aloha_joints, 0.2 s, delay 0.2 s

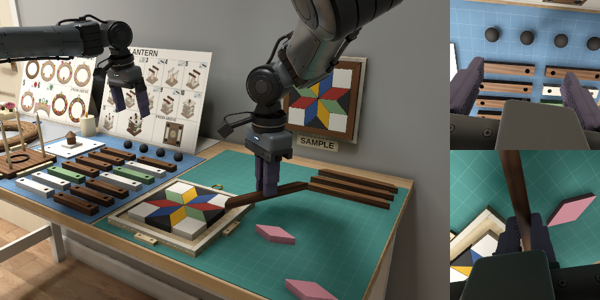R joints -27 46 -17 114 -57 -55 125, 189 -303 875, 0 0 -100, -53 -85 0, 16. L joints -22 7 -12 118 -4 -86 11, 326 186 940, 16 -2 -99, -11 -99 0, 94. Torso joints 788. Base. Camera -453 -603 1219, 80 49 -35, 52 -85 -1
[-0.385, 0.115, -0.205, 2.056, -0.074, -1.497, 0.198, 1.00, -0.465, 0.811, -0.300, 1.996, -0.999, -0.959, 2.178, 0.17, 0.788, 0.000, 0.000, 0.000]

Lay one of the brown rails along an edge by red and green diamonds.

[-0.385, 0.116, -0.207, 2.056, -0.074, -1.496, 0.199, 1.00, -0.478, 0.885, -0.628, 2.063, -0.601, -1.040, 1.617, 0.09, 0.788, 0.000, 0.000, 0.000]
